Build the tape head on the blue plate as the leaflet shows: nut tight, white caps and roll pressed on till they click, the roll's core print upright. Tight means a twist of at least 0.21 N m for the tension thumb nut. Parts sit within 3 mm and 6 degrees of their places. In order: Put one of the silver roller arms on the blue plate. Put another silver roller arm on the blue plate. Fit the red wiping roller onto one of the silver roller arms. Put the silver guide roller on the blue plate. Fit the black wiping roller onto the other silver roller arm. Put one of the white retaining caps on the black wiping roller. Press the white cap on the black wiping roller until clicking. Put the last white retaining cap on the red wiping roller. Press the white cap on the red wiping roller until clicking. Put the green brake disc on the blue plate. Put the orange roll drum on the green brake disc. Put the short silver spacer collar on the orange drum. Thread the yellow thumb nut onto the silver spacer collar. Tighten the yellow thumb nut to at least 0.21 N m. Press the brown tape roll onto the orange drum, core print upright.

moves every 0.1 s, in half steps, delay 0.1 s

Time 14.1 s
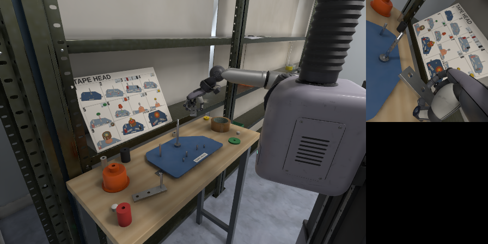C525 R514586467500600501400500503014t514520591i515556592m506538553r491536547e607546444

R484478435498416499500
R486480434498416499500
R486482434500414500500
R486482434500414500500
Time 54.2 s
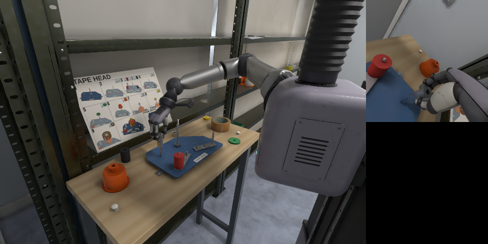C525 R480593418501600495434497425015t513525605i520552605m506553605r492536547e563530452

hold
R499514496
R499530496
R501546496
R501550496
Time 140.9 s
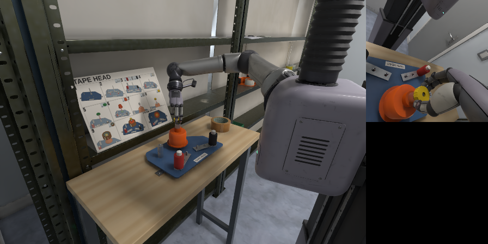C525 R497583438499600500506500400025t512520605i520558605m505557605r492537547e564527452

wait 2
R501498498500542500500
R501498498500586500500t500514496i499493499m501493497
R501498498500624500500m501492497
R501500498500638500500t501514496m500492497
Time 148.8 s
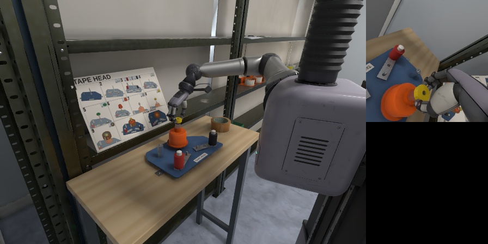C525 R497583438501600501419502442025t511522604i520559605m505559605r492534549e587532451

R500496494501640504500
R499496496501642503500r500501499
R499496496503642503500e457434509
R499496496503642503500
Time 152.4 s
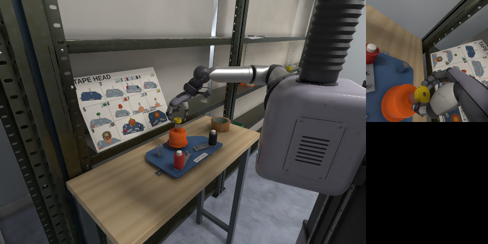C525 R497583438502600500404502473035t512515604i520563606m505563606r492534555e592539451

R495494496497356503500
R494494494497352503500m500500499
R494496494497350503500
R496496494497350503500
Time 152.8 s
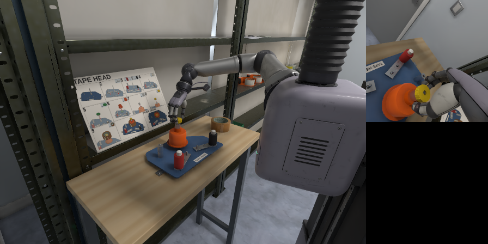C525 R497583438501600501451502413036t512515604i520563606m505563606r492534555e577526452

R496498494497350501500
R497498495497350501500
R497498495498350499500
R499498496499352497500
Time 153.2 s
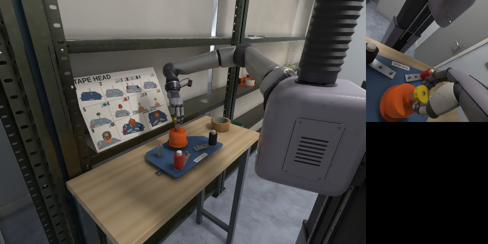C525 R496583438499600500531501405035t512515604i520563606m505563605r492534555e556520448

R499498496501370498500e434492471
R501498496501412498500
R501496498500454500500
hold
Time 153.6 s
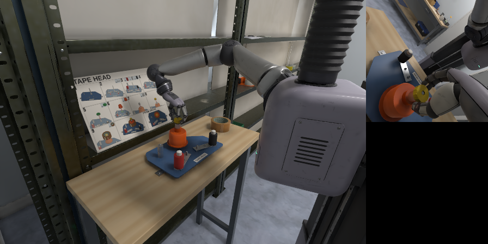C525 R496583438500600500586500450035t512515604i520563606m505563605r492534555e544519444

hold
hold
R502500494500504500500t500503500i500497500m500498501
R504500495500508500500t500505500i500494500m500496501
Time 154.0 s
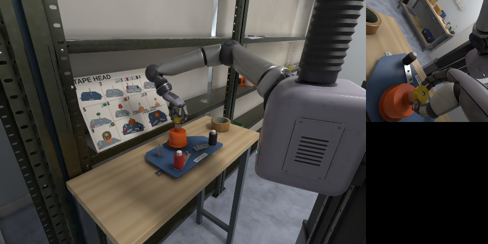C525 R496583438500600499590500456035t512515604i520563606m505563605r492534555e543519443

R504500495500512500500t500505500m500495500
R503498497500522500500t500505500i500494500m500494500
R501498496500558500500t501500500i499499500m500494500
R501498496500596500500m500495500
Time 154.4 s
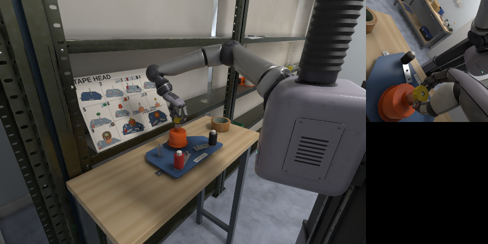C525 R496583438500600499587500451028t512518605i521558606m505558605r492534555e544519444

R501498498500628500500t501505499i499496499m500499499
R503498499500642500500t501511498i499493498m500498498r500500499
R501498498500646500500t502516496i499492498m500495497r500500497e611518533
R503498499500648500500t503517496i499492498m500493497
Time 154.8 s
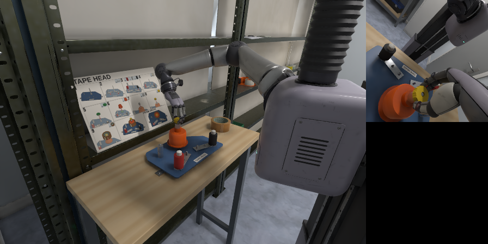C525 R496583437500600500545500411026t511518604i520557606m505557605r492534555e553520447

R503498499498648499500t504516496
R503498497497648501500m499493498r500500498
R503498497499646502500t505515497i499491498r500500498
R503498497499644502500r500500498
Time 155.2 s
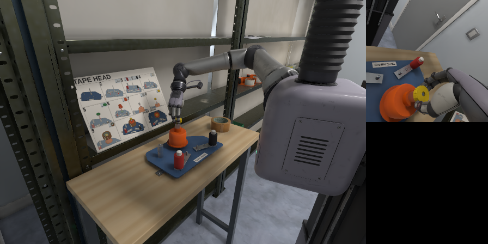C525 R496583438500600501466501406025t510520604i520557606m506558605r492534552e573523451

R502498494499640502500
R500498494499638504500t506513497i499489497m500491497r500500498
R500498494499636504500
R500498494501638504500
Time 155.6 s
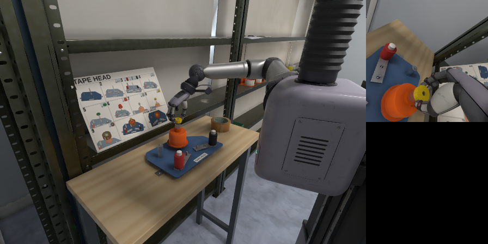C525 R496583438502600501410502457025t510521604i520558606m505558606r492534550e590536451

R500498494501640503500r500501498
R500498494503642503500e459436509
R500498494503644503500
R500498494503646503500e385368497
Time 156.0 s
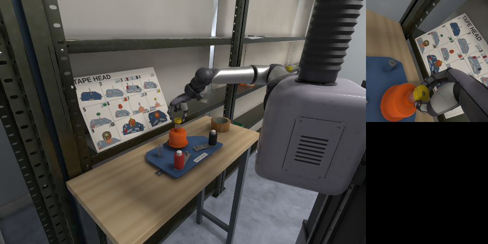C525 R497583438502600499405502532025t511521604i521558606m505558605r492535547e591537451

R500498494503646503500
R500498494504648501500
R498498493504648499500
R497498495503648499500
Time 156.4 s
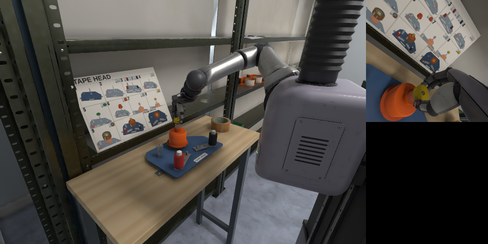C525 R497583438500600499457501590025t513521604i521558606m505557605r492535547e572517450

R497498495503648499500e376474460
R499498496503648499500
R497498495503624499500e417488464
R497498495503580499500
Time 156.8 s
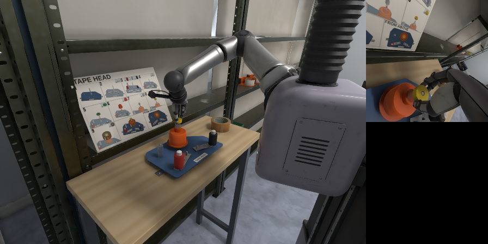C525 R497583438500600499537501593025t513520605i521557606m505557605r492535547e552510443

hold
hold
hold
hold
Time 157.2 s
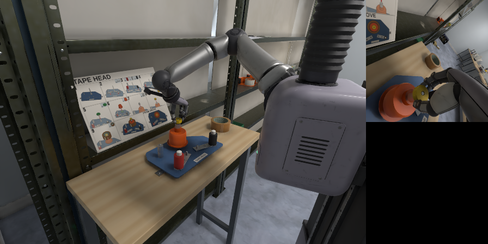C525 R497584438500600500566500575025t513520605i521557606m505557605r492535547e546509440

R497498497500492500500t502511497i498492498m500495498r500501500
R497498497500478500500t501504499i499497499m500498499
R499498497500440500500t500499500i500501500m500501500r500499500
R499498497500402500500t500498500i501502500m500502500r500499500
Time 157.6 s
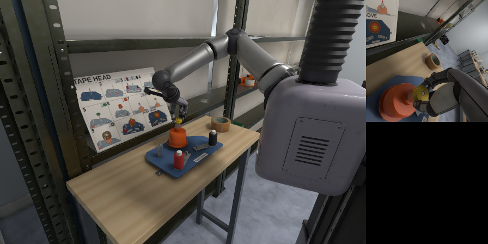C525 R497584438500600500564500577025t513520604i520558606m505557605r492536547e546509440

R499498497500372500500t500496500i501503500m500503500e582500527
R499498496501358498500t500496500i500503500m500504500
R499498496502352501500i500504500m500505500r500499504
R501498496502352501500i499502500m500503500e642562543
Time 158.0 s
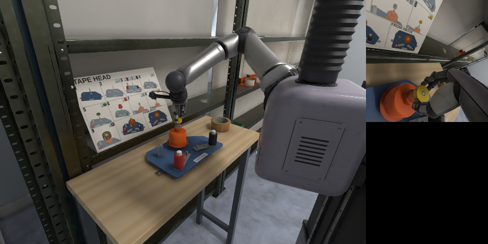C525 R496584438500600499509501600032t513516604i521562606m505561605r492535547e556508443

R502498494502350501500r500499505
R500498494502352501500r500500505
R498498493502356501500t500501500
R496500492501362503500
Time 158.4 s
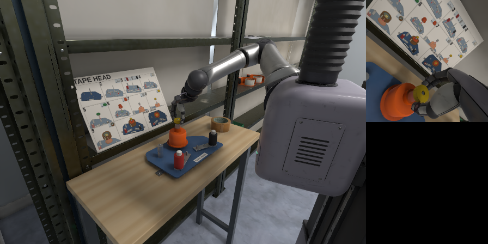C525 R497583438501600499434501575036t513515605i520564606m505564605r492534553e579520450

R496500494501366503500r500500501e566632499
R497500497501366503500r500500501
R497500501501366503500
R499498502501364503500e477462507
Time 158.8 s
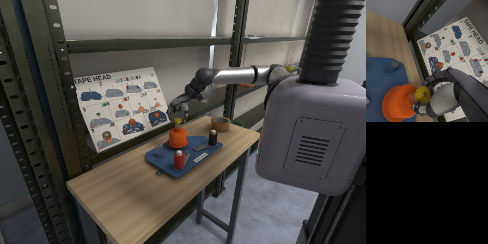C525 R497584437501600500400501509036t513516605i520564606m505564605r492534555e592541450

R497496501501364503500
R496496499499360502500
R495494496497356503500
R493494496497352503500
